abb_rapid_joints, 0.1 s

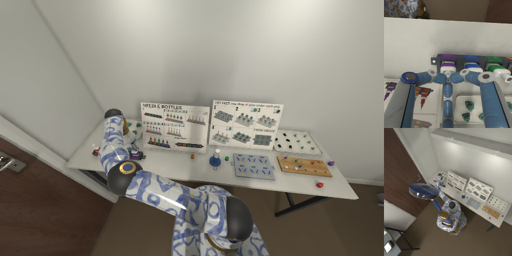R joints -70 72 -73 62 67 85 -33, 511 392 869, -1 0 -100, 71 70 -1, 8, tips 0 -12 132, 11 6 132, -10 6 133. Torso joints 483. Base. Camera 18 135 1507, 67 -14 -73, -20 -98 0
MoveAbsJ [-69.8,72.2,-73.4,61.5,66.6,85.4,-32.8], vmax, fine, tool0;
g_MoveTo 8.5;
Set_thumb [0.0,-11.6,132.4];
Set_index [11.5,6.3,132.4];
Set_middle [-10.5,6.0,132.7];
Set_torso [482.8];
Set_base [0.0,0.0,0.0];

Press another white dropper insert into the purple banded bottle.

MoveAbsJ [-69.7,72.6,-73.1,61.5,66.7,85.0,-32.8], vmax, fine, tool0;
g_MoveTo 0.0;
Set_thumb [0.0,6.4,117.4];
Set_index [-12.5,-7.7,106.3];
Set_middle [14.5,-7.0,106.7];
Set_base [0.0,-0.1,0.0];
